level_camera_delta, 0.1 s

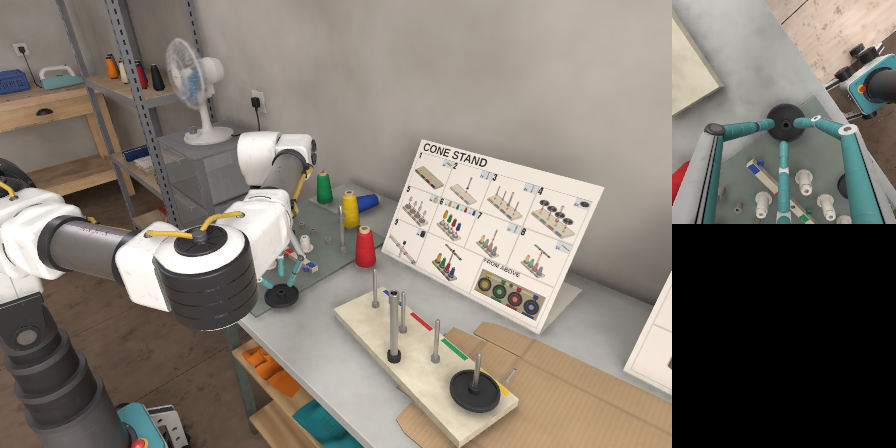R -157 567 753, 0 100 0, -89 0 46, 35, tips 0 -23 199, 21 12 200, -21 12 200. Base. Camera 630, -3 50 87, 100 6 0

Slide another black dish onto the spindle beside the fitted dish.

R500510500500500500501t500500500i500500500m500500500 B500500500
